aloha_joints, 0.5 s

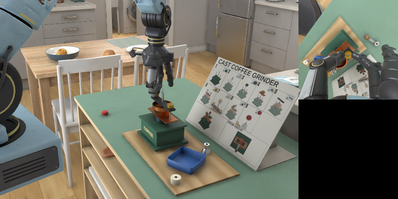R joints -12 39 8 101 -7 41 -7, 702 210 971, 0 0 -100, 85 52 0, 18, tips 0 -22 175, 30 102 173, 0 19 177, -30 101 173. Torso joints 565. Camera -69 -703 1445, 58 71 -39, 78 -63 0
[-0.218, 0.673, 0.134, 1.767, -0.131, 0.711, -0.130, 0.12, 0.000, -0.022, 0.175, 0.030, 0.102, 0.173, 0.000, 0.019, 0.177, -0.030, 0.101, 0.173, 0.565]

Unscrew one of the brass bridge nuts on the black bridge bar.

[-0.156, 0.680, 0.218, 1.767, -0.213, 0.718, -0.410, 0.02, 0.000, -0.013, 0.172, 0.030, 0.097, 0.175, 0.000, 0.007, 0.173, -0.030, 0.095, 0.176, 0.565]
